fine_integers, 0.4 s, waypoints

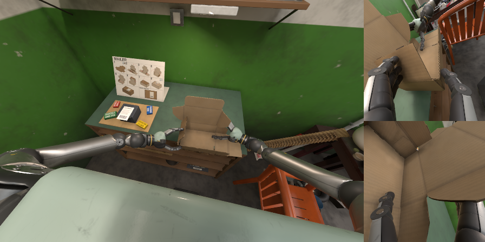R 577 -127 880, 44 88 -15, 50 -10 86, 126, tips 0 -75 145, 23 74 147, 0 74 147, -23 74 147. L 434 98 897, 37 -85 -36, -81 -12 -57, 85, tips 0 45 151, 23 -61 150, 0 -57 151, -23 -56 151. Base. Head 11 54. Camera 123 15 1533, 57 12 -81, 20 -98 0
57708,-12665,87957,-11105,-20771,-20235,12610,0,-7493,14496,2303,7418,14702,0,7374,14670,-2303,7375,14669,43382,9762,89654,14695,-18774,15813,8453,0,4538,15050,2303,-6099,15006,0,-5685,15072,-2303,-5587,15092,0,0,0,2001,9490

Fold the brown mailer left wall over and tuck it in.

57364,-12805,86840,-11121,-21094,-20061,12610,0,-9506,13346,2303,7338,14747,0,7360,14675,-2303,7360,14675,43874,9388,89834,15374,-19632,15056,5674,0,2847,14610,2303,-4545,14948,0,-4431,14883,-2303,-4446,14913,0,-7,-4,1994,9489
